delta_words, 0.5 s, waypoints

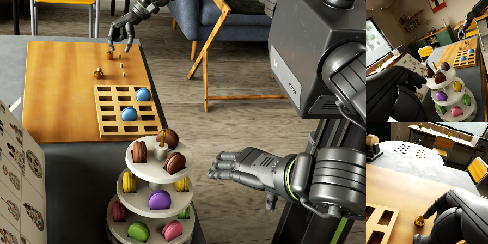R -95 690 1345, 1 92 -40, -100 4 5, 17, tips 12 18 104, 13 60 106, 5 37 62, -8 34 55, -17 33 50. L 174 506 575, -4 93 36, 78 25 -57, 81, tips 13 10 103, 18 -89 104, 3 -90 105, -11 -90 102, -24 -88 86. Base. Camera 804, 8 57 82, 99 -14 0

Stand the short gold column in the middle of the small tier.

R left 32 down 58 away 136 tipaway 8 cw 8 tipleft 1 open 1t500500500i500499500m500500500r500500500l499500499 L right 0 B500500500
